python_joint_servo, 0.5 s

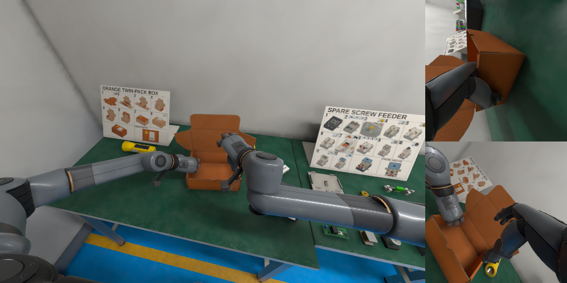R joints 51 53 -72 133 3 -66 68, 511 19 1027, 43 8 -90, 76 51 41, 84, tips 16 -4 123, 28 96 125, 6 97 124, -17 97 121. L joints 34 67 -62 92 -78 17 83, 585 189 838, 66 9 -75, -5 100 8, 3, tips 17 -37 122, 24 -58 123, 6 -56 123, -13 -55 120. Torso joints 683. Base. Head 9 43. Camera 136 13 1442, 72 12 -68, 16 -99 0
right.servo_j([0.897, 0.925, -1.258, 2.322, 0.059, -1.151, 1.187])
right.gripper.move(0.084)
right.move_thumb(0.016, -0.004, 0.123)
right.move_index(0.028, 0.096, 0.125)
right.move_middle(0.006, 0.097, 0.124)
right.move_ring(-0.017, 0.097, 0.121)
left.servo_j([0.593, 1.170, -1.076, 1.598, -1.357, 0.290, 1.441])
left.gripper.move(0.003)
left.move_thumb(0.017, -0.037, 0.122)
left.move_index(0.024, -0.058, 0.123)
left.move_middle(0.006, -0.056, 0.123)
left.move_ring(-0.013, -0.055, 0.120)
torso.move(0.683)
base.move(0.000, 0.000, 0.000)
head.move(0.159, 0.750)

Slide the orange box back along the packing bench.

right.move_thumb(0.017, -0.004, 0.123)
left.servo_j([0.588, 1.164, -1.074, 1.590, -1.352, 0.291, 1.431])
left.gripper.move(0.000)
left.move_thumb(0.024, -0.065, 0.109)
left.move_index(0.024, -0.042, 0.116)
left.move_middle(0.006, -0.045, 0.118)
left.move_ring(-0.013, -0.053, 0.119)
head.move(0.162, 0.749)
